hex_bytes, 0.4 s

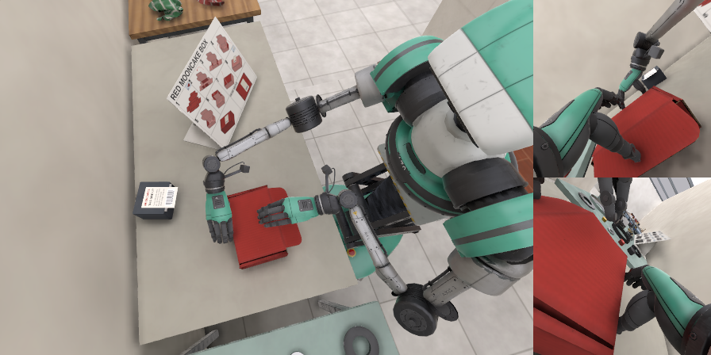R -164 803 183, -10 94 -33, 30 -29 -91, 84, tips 15 -3 124, 21 97 125, 4 97 125, -12 98 122, -28 97 106. L 5 747 207, -58 81 -10, 80 59 12, 96, tips 15 12 123, 21 -106 124, 4 -106 125, -13 -107 121, -28 -104 102. Base. Camera 1639, -3 91 41, 100 3 0

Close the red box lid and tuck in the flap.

8008008008008008001DA80080080080080080080080080080080080080080080080B95197181480B7FE000800800800800800800800800800800800800800800800800800800
